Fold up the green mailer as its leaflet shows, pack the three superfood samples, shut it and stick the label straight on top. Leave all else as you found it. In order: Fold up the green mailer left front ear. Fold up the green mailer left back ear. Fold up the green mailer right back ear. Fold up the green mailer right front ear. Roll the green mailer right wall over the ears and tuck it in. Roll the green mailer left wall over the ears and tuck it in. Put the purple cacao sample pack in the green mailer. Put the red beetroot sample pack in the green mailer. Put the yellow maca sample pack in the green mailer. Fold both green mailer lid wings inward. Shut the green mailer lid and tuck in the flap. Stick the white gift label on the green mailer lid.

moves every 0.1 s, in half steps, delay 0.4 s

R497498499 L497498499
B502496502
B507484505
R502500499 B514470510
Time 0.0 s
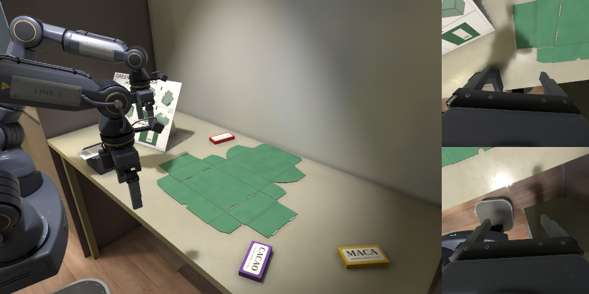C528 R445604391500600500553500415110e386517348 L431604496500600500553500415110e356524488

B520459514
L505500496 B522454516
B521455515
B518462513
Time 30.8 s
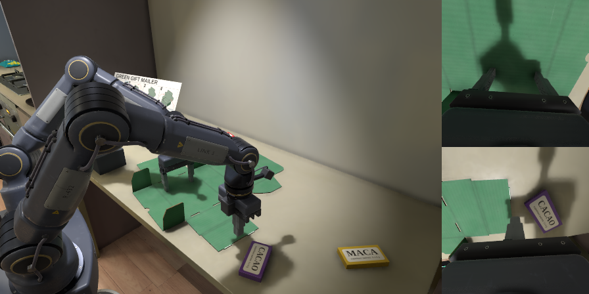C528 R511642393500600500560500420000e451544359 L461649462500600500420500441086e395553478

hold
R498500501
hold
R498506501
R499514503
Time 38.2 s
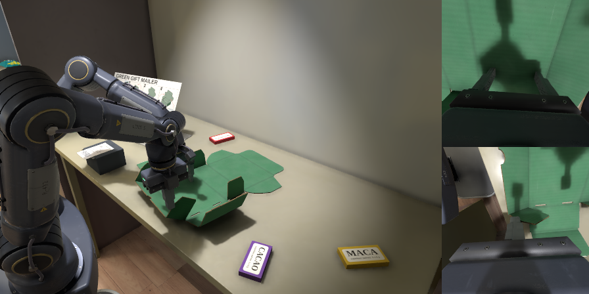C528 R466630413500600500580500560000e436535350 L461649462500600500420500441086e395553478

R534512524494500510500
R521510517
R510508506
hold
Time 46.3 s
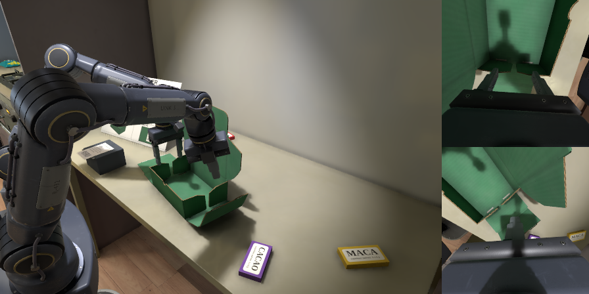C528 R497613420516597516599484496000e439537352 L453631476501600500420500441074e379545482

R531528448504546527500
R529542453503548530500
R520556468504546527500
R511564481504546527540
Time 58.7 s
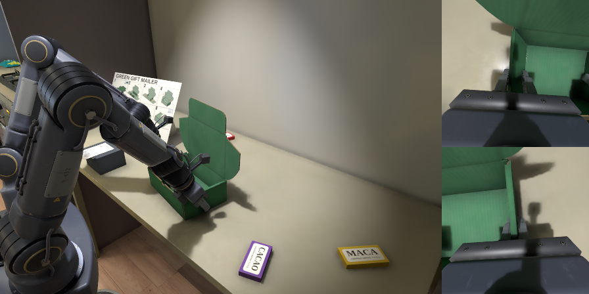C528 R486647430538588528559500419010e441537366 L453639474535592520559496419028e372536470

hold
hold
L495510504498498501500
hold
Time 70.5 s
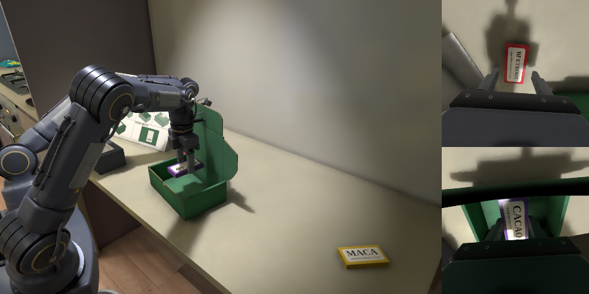C528 R470626453500600499560499420054e444542384 L468638525500600500551500414072e397568493

R496576502 L503536505
R498570501 L500532500
R497558499 L499524498499500498497
R499540498 L497518499
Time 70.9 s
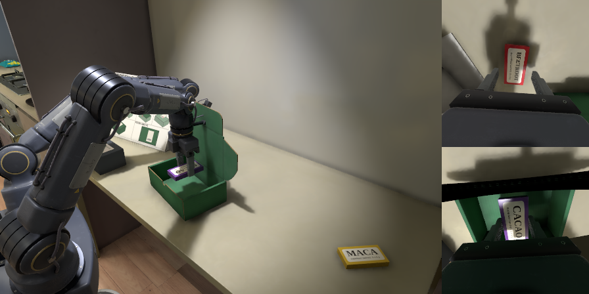C528 R470631453500600499560499420054e445542384 L468641525500600500551500414072e398568493

R499524498502500499500 L497512499500500500497
R499514498 L498506496
R499506498 L499502498500500500497
hold
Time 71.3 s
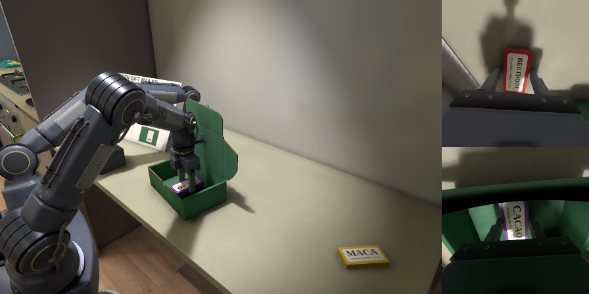C528 R470645453500600499560499420054e448546389 L469647526500600500551500414066e399572494

hold
R499500498500500500516 L499498498500500500497
hold
L499498498500500500497
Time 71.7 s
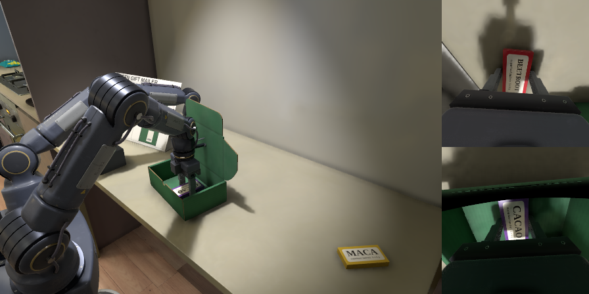C528 R470648453500600500560500420054e449547390 L469649526500600500551500414060e399572494

hold
L497498499502500499497
hold
R497492499 L497494499500500500500
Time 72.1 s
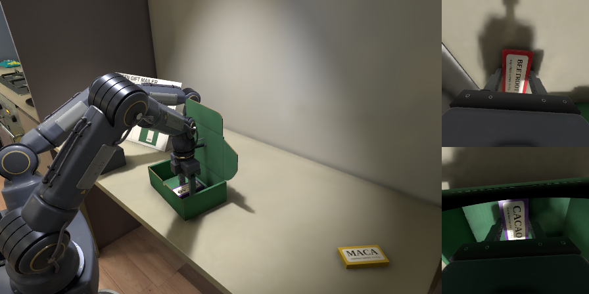C528 R470648453500600500560500420057e449547390 L469649526500600500551500414055e399573494

R497470499 L499470498
R500442500 L498444496
R499416498 L498416496
R503402492500502500497 L493400494
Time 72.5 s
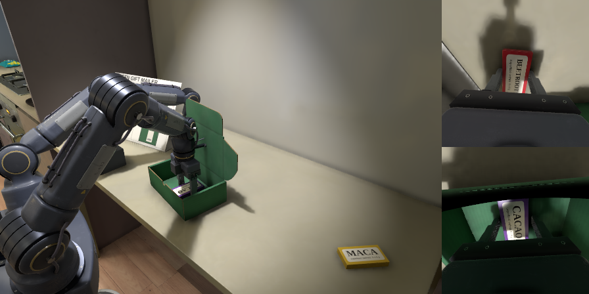C528 R470648453500600500560500420070e449547390 L469649526500600500551500414054e399572494

R517412470501504497500 L473408484500498500500
R534430446504506494500 L449424471
R548458424504508489500 L426452456500496500500
R555486412505510487497 L412482449
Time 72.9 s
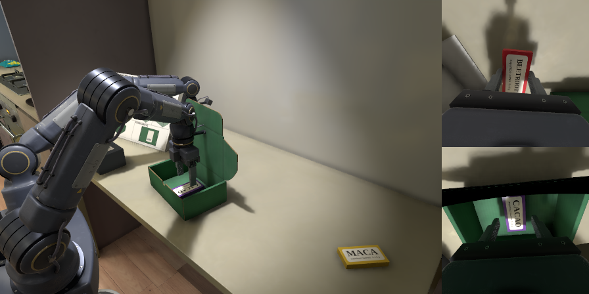C528 R470634453500600500560500420070e446544386 L469635526500600500551500414054e398569493

R558498408505510487500 L405496445500496500500
R557498411505510487497 L409498444
R560500412505512487500 L413500439498498501500e420456481
R564500412507512486497 L425500431499496503500e431466480
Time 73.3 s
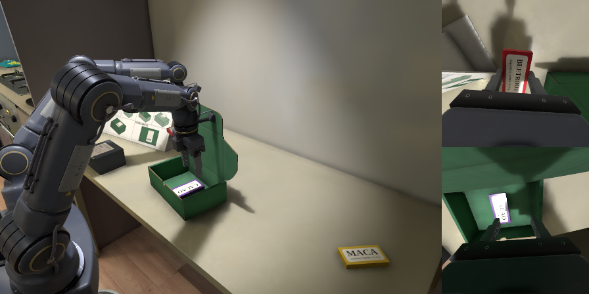C528 R478622440506600502556498417064e442538374 L456622519500600500553500415054e387554490

R571498422507510486500 L471500421
R583498432505510487497 L519498409500498500500
R592500447505512487500 L549500412498496501500
R599498457504512485497 L563500414498496501500
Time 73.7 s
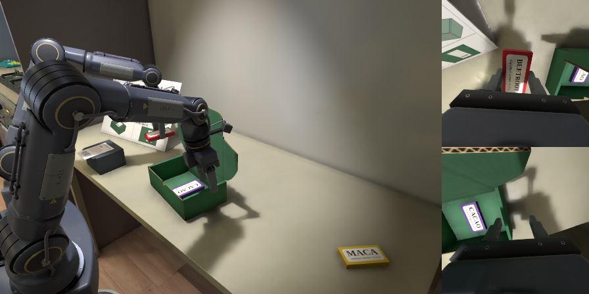C528 R494622418518598506548497412058e437535358 L435622504500600500556500417054e363539483

R596498465505510487500 L565498418
R599498466507510486497 L565498418500498500500
R599498466507512486500 L565498418500496500500
R596498465507512486497 L565498418
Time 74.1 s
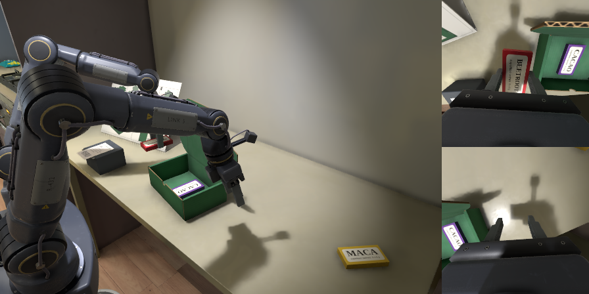C528 R511622407527596508541496409052e438536356 L442622487500600500558500418054e366538480

R598498464506512484500 L565500418499498498500
R601498465504512485497 L562504422
R601498465504510485500 L544516444
R597496467507510486497 L524526471
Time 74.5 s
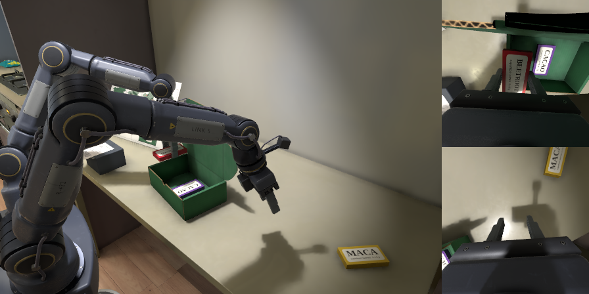C528 R533622399537592510532497405046e446540358 L457622469499600500559501420054e380541474

R597494467507510486500 L508518489
R599498466507510486497
R599500466505510487500
R596506470504508489497
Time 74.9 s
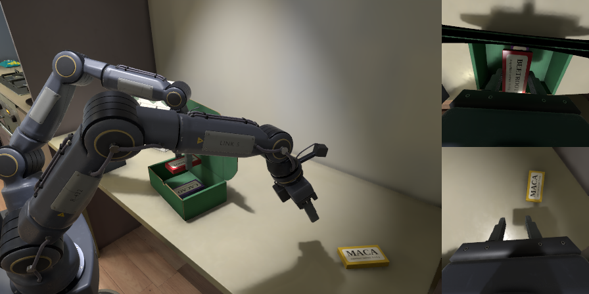C528 R556622391547588509524498403040e456547360 L469624455499600500560500420054e393546466

R577534475
R555562480501502497497
R529566491 L496498500
R506550499499500498497
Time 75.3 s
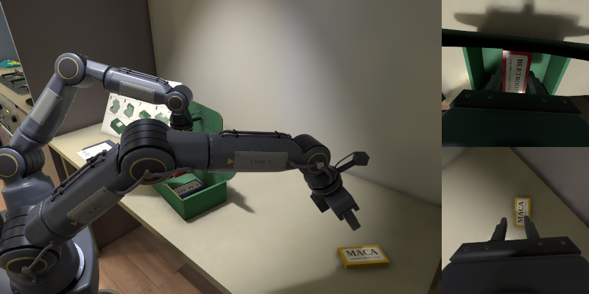C528 R581623383556582509516500401034e472565362 L470626454500600500560500420054e394548465

R496526502
R494508501499500498497
hold
R496496502
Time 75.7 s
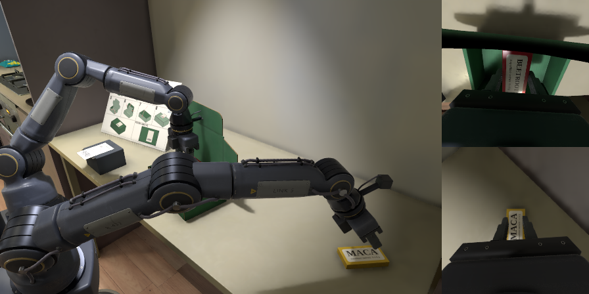C528 R589635380557582509515500401028e478577363 L470626454500600500560500420054e394547465

R496500502 L498502501
R492516502 L500526496
R488532503 L503550492
R490530502 L502560495
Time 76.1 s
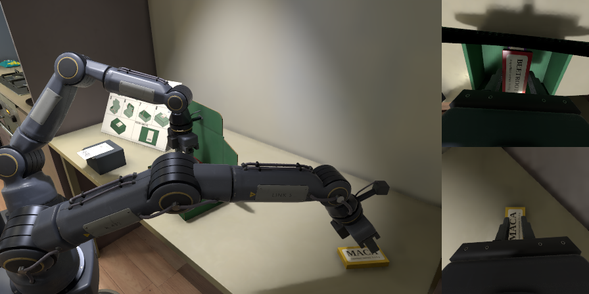C528 R589637380558581509515500401025e478578363 L470626454500600500560500420054e394547465

R494520501 L500558500
R497510499 L498546501
R495506498 L497534499
R481504498500500504500 L497522499
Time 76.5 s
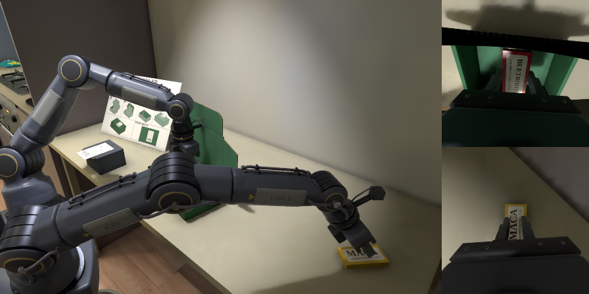C528 R588643381557581509515500401025e478577362 L470635452500600500560500420054e397550465

R463504496499500507500 L498510501500502500516
R439504493498500510500e478456482
R420504490498500514500 L498494501
R413504488499500516500 L498472501
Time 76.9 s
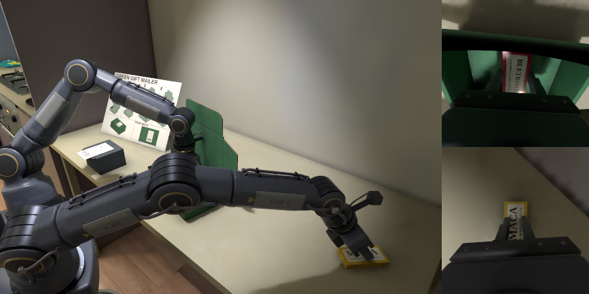C528 R587644380557582509515500401025e478577362 L470644452500600500560500420054e400552465

R413504488496498515500 L496448502
R411504489496498515500 L495424503
R415504489499500516500 L490410507500502500497
R431504491498500514500 L481408520500520496500
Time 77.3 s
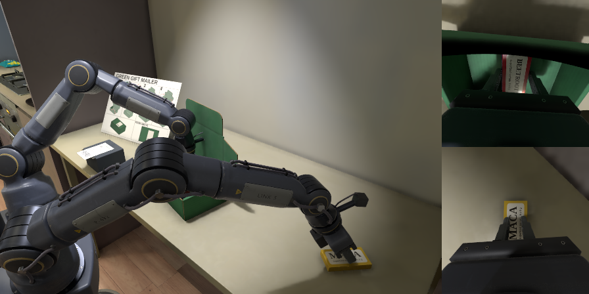C528 R574645379551585508515500401025e473568359 L470643453500600500559500419066e400553465

R451502495498500510500 L471416536498540492500
R472490498 L461430552498554490500
R487476500499500507540 L451438561499560489500
R493472499496504524540 L448442563499564489497
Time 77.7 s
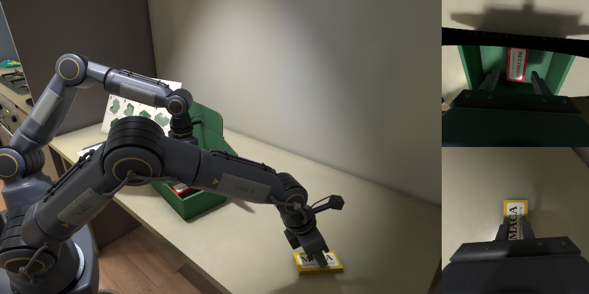C528 R557645376543590507516500401025e465557355 L469626454500600500557500418070e395548465

R490478498494508543540 L448444563499564489500
R488484499495510549540 L451448561498562490497
R488484499495510549540 L451446561498562490500
R489490501496506533531 L460448565499562489497
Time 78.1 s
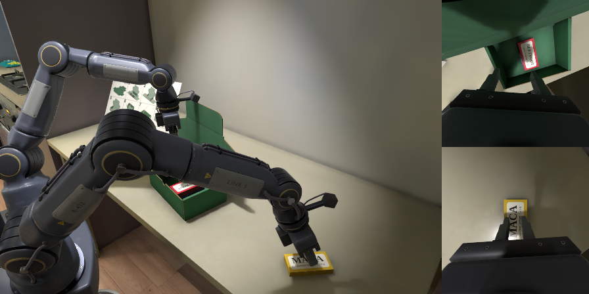C528 R552641375533594505514500401025e463554355 L459609467509600496512495401064e376540476

L473450573498562487500
L506468573498564487497
L546492564499564489500
L559504549498556492497
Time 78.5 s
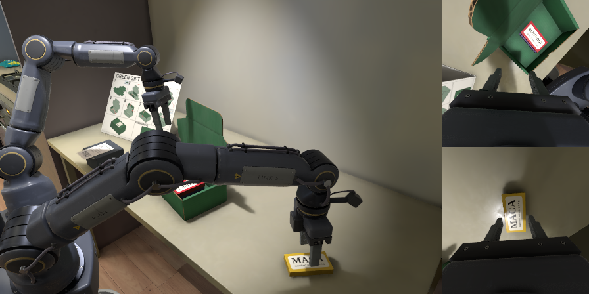C528 R550639376501600500508500400070e473568361 L450598481514598490465495406058e363538482

L549506532498542492500
L526504517502524495497
L507502506501510497500
L499498498500502500497
